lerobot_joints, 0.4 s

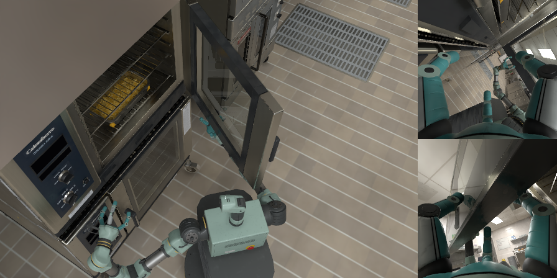R joints 61 -3 -29 68 -21 79 -115, 513 12 1093, -32 29 90, -24 89 -38, 92, tips 0 -55 147, 47 26 147, -46 27 147. L joints 146 124 -63 107 -85 107 -57, 177 539 1031, 92 -39 0, -4 -11 99, 111, tips 0 64 147, 55 -32 147, -56 -32 147. Torso joints 88. Camera -584 309 2709, 52 -14 -84, -22 -97 2
{"right_j1.pos": 60.7, "right_j2.pos": -2.5, "right_j3.pos": -29.2, "right_j4.pos": 68.2, "right_j5.pos": -20.7, "right_j6.pos": 78.8, "right_j7.pos": -115.4, "right_grip.pos": 65, "right_thumb_x.pos": 0.0, "right_thumb_y.pos": -54.8, "right_thumb_z.pos": 146.7, "right_index_x.pos": 46.9, "right_index_y.pos": 26.4, "right_index_z.pos": 146.7, "right_middle_x.pos": -46.4, "right_middle_y.pos": 26.9, "right_middle_z.pos": 146.8, "left_j1.pos": 145.7, "left_j2.pos": 123.5, "left_j3.pos": -63.3, "left_j4.pos": 106.5, "left_j5.pos": -84.8, "left_j6.pos": 106.9, "left_j7.pos": -56.5, "left_grip.pos": 78, "left_thumb_x.pos": 0.0, "left_thumb_y.pos": 63.7, "left_thumb_z.pos": 146.6, "left_index_x.pos": 54.7, "left_index_y.pos": -31.7, "left_index_z.pos": 147.1, "left_middle_x.pos": -55.6, "left_middle_y.pos": -32.1, "left_middle_z.pos": 146.7, "t1.pos": 87.8}

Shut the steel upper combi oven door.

{"right_j1.pos": 64.5, "right_j2.pos": -7.0, "right_j3.pos": -34.0, "right_j4.pos": 63.6, "right_j5.pos": -25.1, "right_j6.pos": 76.0, "right_j7.pos": -128.7, "right_grip.pos": 65, "right_thumb_x.pos": 0.0, "right_thumb_y.pos": -54.0, "right_thumb_z.pos": 146.5, "right_index_x.pos": 47.2, "right_index_y.pos": 26.5, "right_index_z.pos": 146.7, "right_middle_x.pos": -46.6, "right_middle_y.pos": 27.1, "right_middle_z.pos": 146.8, "left_j1.pos": 145.6, "left_j2.pos": 123.6, "left_j3.pos": -63.3, "left_j4.pos": 106.4, "left_j5.pos": -84.8, "left_j6.pos": 107.0, "left_j7.pos": -56.7, "left_grip.pos": 78, "left_thumb_x.pos": 0.0, "left_thumb_y.pos": 63.8, "left_thumb_z.pos": 146.5, "left_index_x.pos": 54.9, "left_index_y.pos": -32.0, "left_index_z.pos": 147.0, "left_middle_x.pos": -55.2, "left_middle_y.pos": -31.6, "left_middle_z.pos": 146.3, "t1.pos": 88.2}
